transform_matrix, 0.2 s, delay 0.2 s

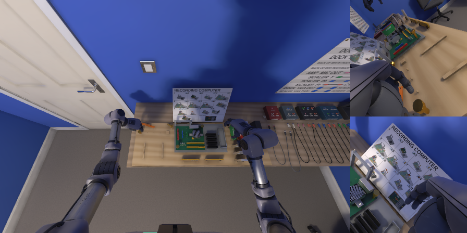R 432 -331 246, 0 0 -100, 96 26 0, 62, tips 15 8 124, 24 85 125, 5 85 125, -11 40 66, -27 38 59. L 486 277 80, 0 0 -100, -1 100 0, 22, tips 15 -21 124, 23 -72 126, 5 -44 75, -11 -40 66, -27 -38 60. Base. Head 0 66. Camera 220 0 926, 41 0 -91, 0 -100 0
right matrix: -0.263 0.965 -0.003 0.432 0.965 0.263 0.001 -0.331 0.001 -0.002 -1.000 0.246; gripper: 0.062; thumb: 0.015 0.008 0.124; index: 0.024 0.085 0.125; middle: 0.005 0.085 0.125; ring: -0.011 0.040 0.066; little: -0.027 0.038 0.059
left matrix: -1.000 -0.007 0.004 0.486 -0.007 1.000 -0.001 0.277 -0.004 -0.001 -1.000 0.080; gripper: 0.022; thumb: 0.015 -0.021 0.124; index: 0.023 -0.072 0.126; middle: 0.005 -0.044 0.075; ring: -0.011 -0.040 0.066; little: -0.027 -0.038 0.060
base: 0.000 0.000 0.000
head: 0.002 1.148

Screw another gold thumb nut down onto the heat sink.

right matrix: -0.264 0.965 -0.002 0.432 0.965 0.264 0.001 -0.330 0.002 -0.002 -1.000 0.246
left matrix: -1.000 -0.008 0.007 0.487 -0.008 1.000 0.001 0.277 -0.007 0.001 -1.000 0.056; gripper: 0.021; index: 0.023 -0.071 0.125; middle: 0.005 -0.044 0.074
